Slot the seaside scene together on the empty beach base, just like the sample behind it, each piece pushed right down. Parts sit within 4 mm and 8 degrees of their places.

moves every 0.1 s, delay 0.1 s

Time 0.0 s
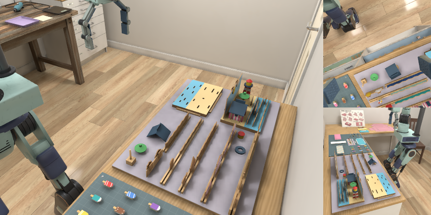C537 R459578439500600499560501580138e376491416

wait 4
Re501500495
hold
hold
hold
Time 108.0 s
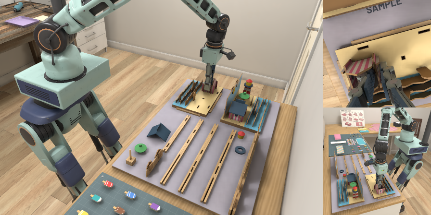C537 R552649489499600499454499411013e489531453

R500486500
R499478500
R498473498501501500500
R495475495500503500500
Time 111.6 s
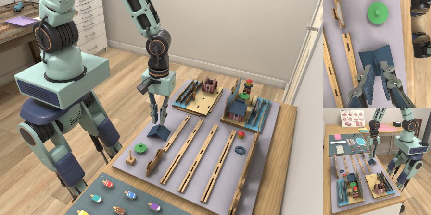C537 R497643423499600500406499535017e451499433

hold
R500503499
R500512499
R500517500
R500515501
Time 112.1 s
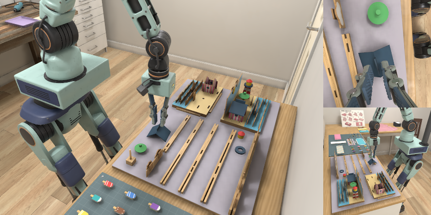C537 R497645423499600500406500535018e452501433

R500509500
R500504500
R500501500
hold
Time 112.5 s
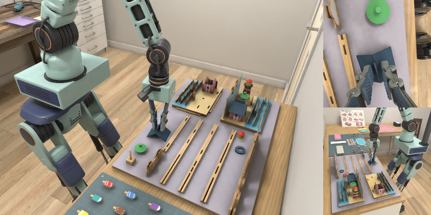C537 R498649423499600500406499535018e456503431

hold
R500500500500500500482
hold
hold
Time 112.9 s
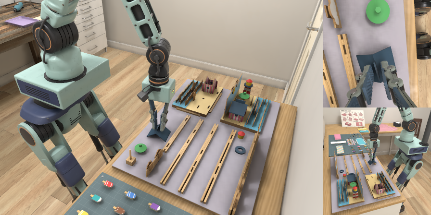C537 R498649423499600500406499535013e456503431

hold
hold
hold
hold
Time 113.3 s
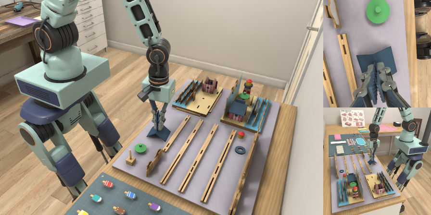C537 R498649423499600500406499535002e456503431

hold
R500497500
R502490502500498500500
R505484506500496500500
R510482513500493500500
R516482521500489500500
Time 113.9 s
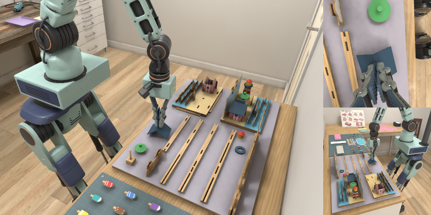C537 R498646424499600500405500532002e453501433

R522483527500485500500e500497514
R525486531500482500500
R526487533500481500500
R526488533501481500500
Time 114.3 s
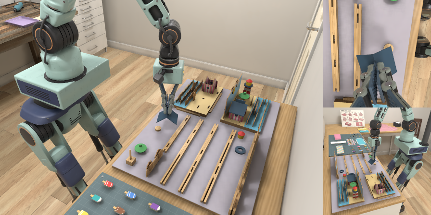C537 R507638435499600499401500511002e453500438

R527489533501481500500
R527490534500481500500
R526490534500480499500
R526490534500480499500
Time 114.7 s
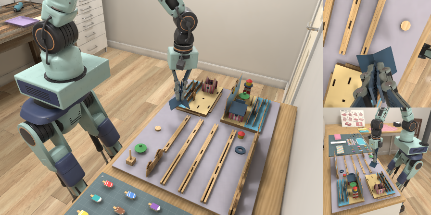C537 R519633449499600499402499483002e458502441

R526490533501481500500
R526490533501481500500
R527490534501481500500
R527491534500481499500
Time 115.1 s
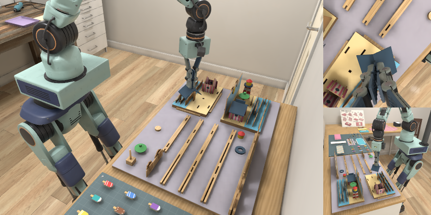C537 R530629464499600499411499455002e464505443

R527493533500481499500
R526493533500481499500
R525495533500481500500
R525498532500482500500
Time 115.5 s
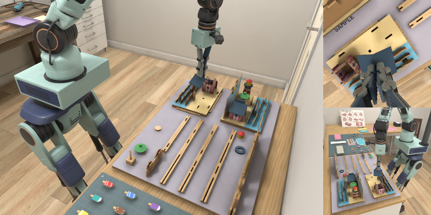C537 R542625478499600499427499431002e473512447

R523502528501484499500
R519506524501486499500
R515512519500489499500
R511517513500492499500
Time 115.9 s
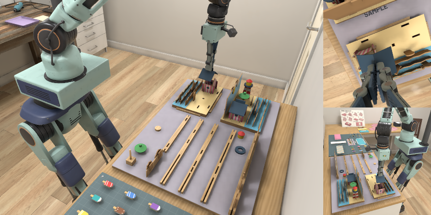C537 R552626491499600499446499416002e482521452

R506517507500495500500
R503514503
R501509501
R500505500
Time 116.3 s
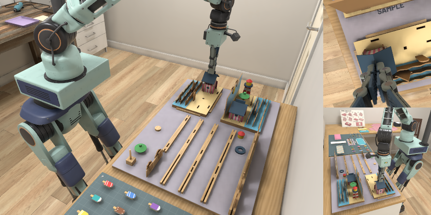C537 R555633495499600499454498411002e487527455

hold
hold
hold
R500500500
R500502500501500499500
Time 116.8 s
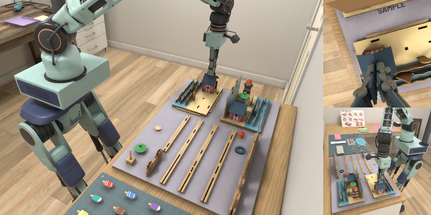C537 R555634495499600499454499411002e487527455

R500503500
R501504500
R500504500
R500505500
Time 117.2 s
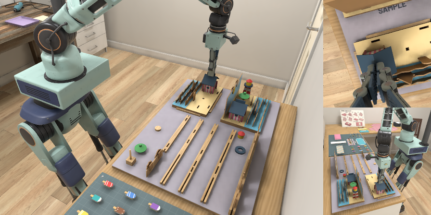C537 R555635494500600500454500411002e487527454

R500504500
R500504500
R500503500
R500502500
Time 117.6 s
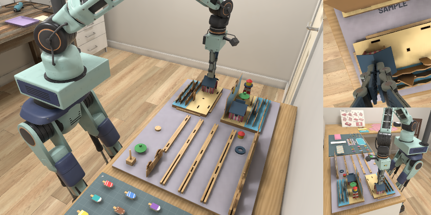C537 R555637495500600500454500411002e487528454

R500501500
hold
hold
R500501500500500500510
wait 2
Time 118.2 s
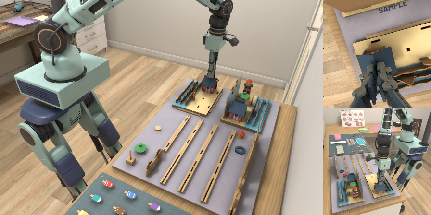C537 R555637495500600500454500411009e487528454

hold
R500497500
R500491500
R500485498
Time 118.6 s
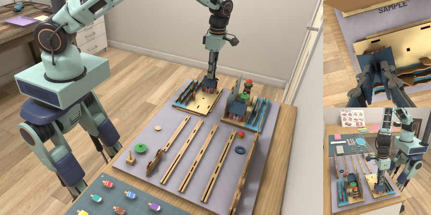C537 R555636495500600500454500411016e487528454

R500482493500502500500
R501483483500506500500
R501486468500511501500
R501489455500515501500
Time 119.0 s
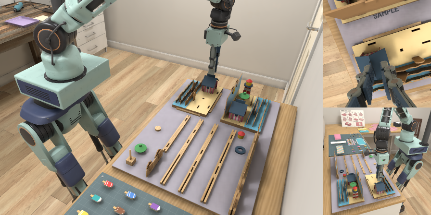C537 R555629489501600500448500414016e485524452

R500492448500517500500
R501494446500518500500
R501495445500519500500
R501496446500518500500
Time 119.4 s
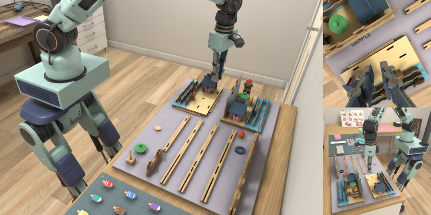C537 R555625467500600500428500431016e480519443

R500497445500518501500
R501497446500518501500
R501497446499518500500
R501497446499518500500
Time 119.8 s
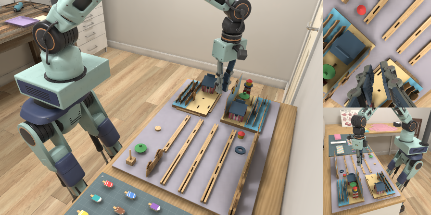C537 R555624443500600500412500453016e476518435

R501498446500518500500
R501499445500519500500
R501498445499519500500
R501498447499518500500
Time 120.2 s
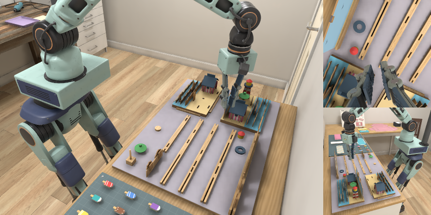C537 R555623420500600500402500479016e475519427

R501499446500518500500
R501499445500518500500
R500499445499518500500
R501500446499518500500
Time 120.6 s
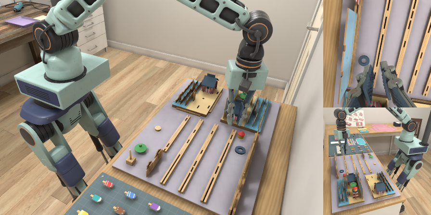C537 R556622396500600500400500506016e475524419

R501501446500518500500
R501503449500517500500
R501506454499515500500
R500509460499513500500
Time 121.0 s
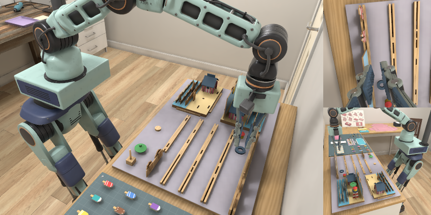C537 R556623374499600500405499532016e478534411

R500513469499510500500
R501518478499507500500
R501522488499505500500
R500525494
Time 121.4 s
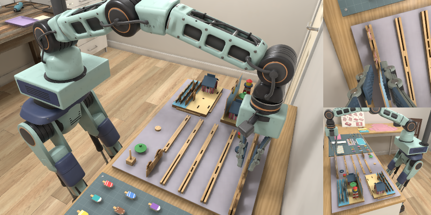C537 R556630361499600500411499545016e481546406

R500525498
R500522500
R500517500
R500510500
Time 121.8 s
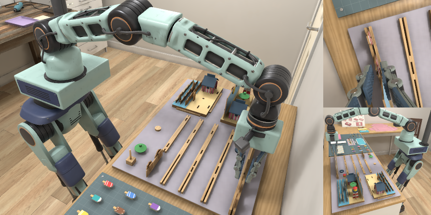C537 R556640361499600500411499546016e482551404

R500504500
R500501500
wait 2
R500500500500500500484
hold
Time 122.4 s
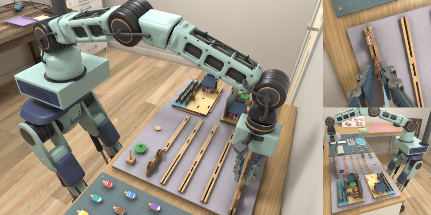C537 R556641361499600499411499546016e482552404

hold
hold
hold
hold
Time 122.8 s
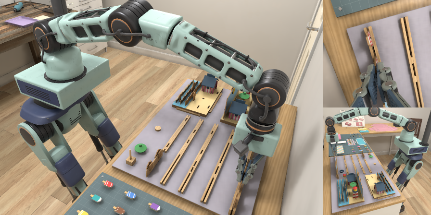C537 R556641361499600499411499546002e482552404

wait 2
R500497500
R500489500
R500481500
R500476500
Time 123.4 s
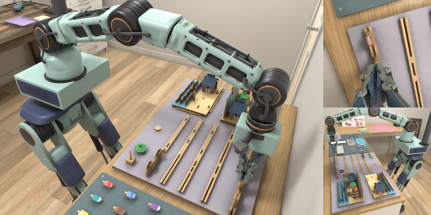C537 R556640360499600499411499546002e482551404

R500475502
R499476508501500500500
R498479517
R494484532
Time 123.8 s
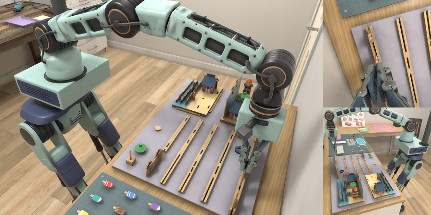C537 R556629362499600500411500546002e481546405

R492490544
R491495551
R491500552
R490503552
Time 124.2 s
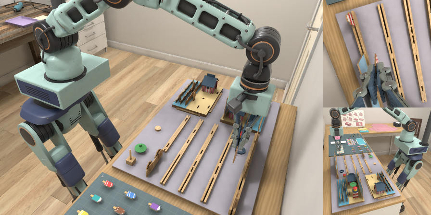C537 R553624379500600499411500546002e476529413

R490504552
R490505553
R490506553
R491506553
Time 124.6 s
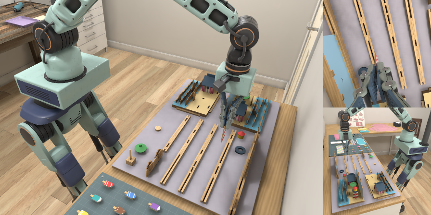C537 R549626402500600499411500546002e472519423

R491507553
R490507553
R490507552
R491507552
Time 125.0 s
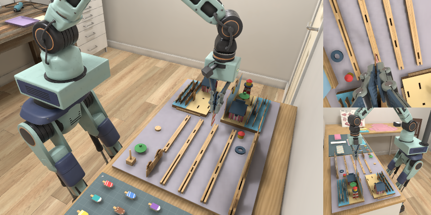C537 R545629425500600499411500546002e471513433

R491507552
R490508551
R491507547
R493507540
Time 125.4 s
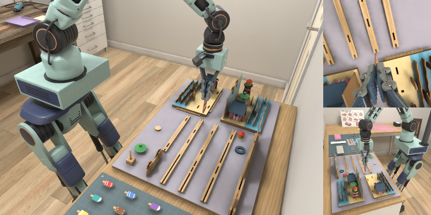C537 R541632447500600499411500546002e470510442

R495507530e503500517
R496507518e503501512
R498506509e502502505
R500505502e502502500
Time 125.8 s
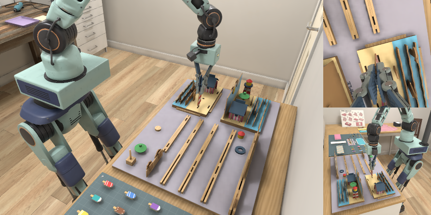C537 R538635461500600499411500546002e471510449

R500504500e502502499
hold
hold
hold
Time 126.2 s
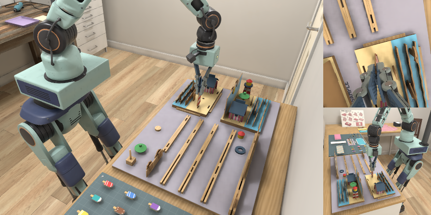C537 R538637462500600500411500546002e472511449

hold
R501502500
R501503500
R500505500
R500505500
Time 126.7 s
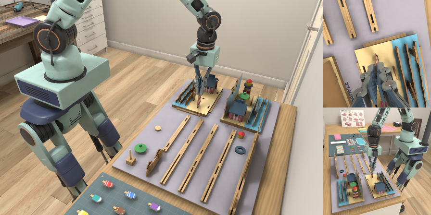C537 R539638462500600500411500546002e473511449

R500506500
R500506500
R500506500
R500504500
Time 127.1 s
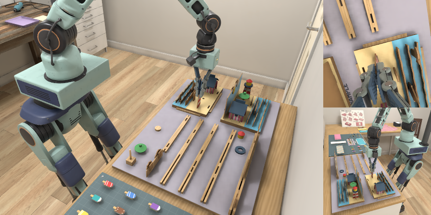C537 R538640462500600500411500546002e474512449

hold
R500501500
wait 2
R500501500500501500510
hold
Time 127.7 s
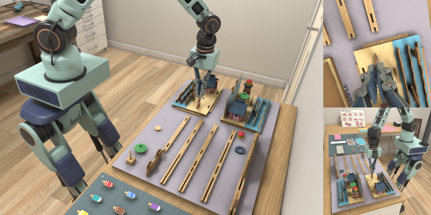C537 R539641462500600499411500546002e474513449

R500500500500500500500
hold
R500495500
R500486500
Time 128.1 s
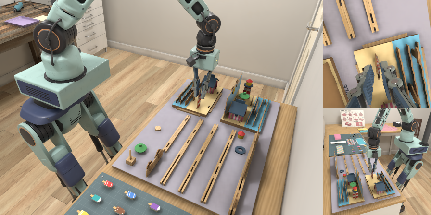C537 R538641462499600499411500546016e474513450

R500477498
R501473493
R503475483
R504481468
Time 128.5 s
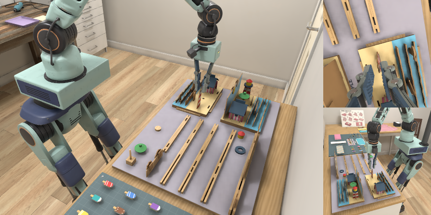C537 R539631460500600499411500546016e470509449

R505488455
R507492448
R507494445
R507497445
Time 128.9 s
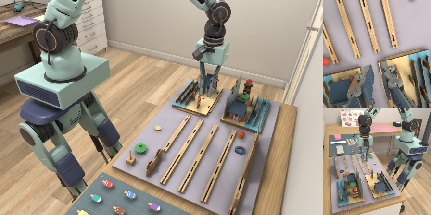C537 R541625440499600500411500546016e467508442

R507498445
R507499445
R506500446
R507500445
